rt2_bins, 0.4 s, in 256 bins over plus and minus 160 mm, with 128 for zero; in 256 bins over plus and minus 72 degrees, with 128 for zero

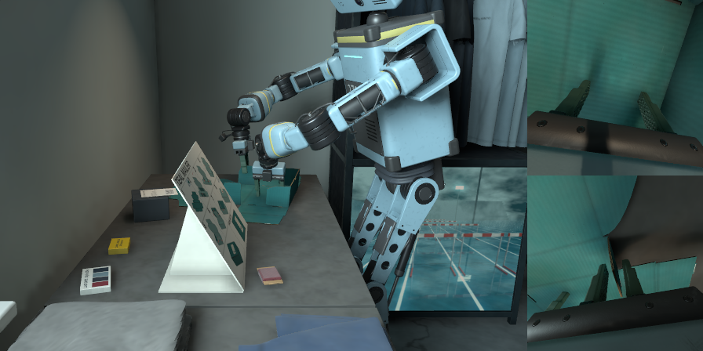R 447 -261 63, -11 6 -99, -37 -93 -1, 24. L 384 -75 17, -9 -25 -96, -93 36 0, 76. Base. Camera 703 1601 540, -17 -95 -26, -99 17 1

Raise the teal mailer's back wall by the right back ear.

0 128 129 128 128 128 128 231 128 128 128 128 128 128 78 128 128 128
